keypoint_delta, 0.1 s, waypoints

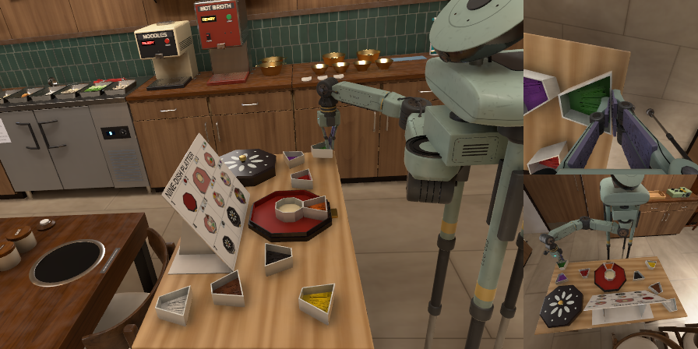R 219 661 1481, 1 100 0, 100 -1 7, 3. Base. Camera 731, -5 46 89, 99 10 0

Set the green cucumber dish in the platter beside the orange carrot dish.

R496465488504500501495501500 B500500500
